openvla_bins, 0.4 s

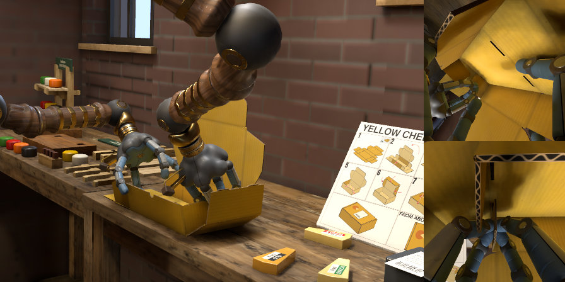R 32 161 1479, 41 78 47, 6 -54 84, 3, tips 0 -11 178, 11 1 178, 1 11 178, -11 -1 177. L -152 122 1649, 47 73 -50, -42 68 60, 88, tips 0 60 177, 105 0 177, 0 -47 179, -103 0 177. Base. Camera 452, 4 -99 -16

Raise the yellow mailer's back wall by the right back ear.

128 128 128 128 128 128 0 128 128 128 128 128 128 128 128 128 128 128 128 128 128 128 128 128 128 111 128 112 130 119 127 130 128 128 128 131 128 129 128 128 128
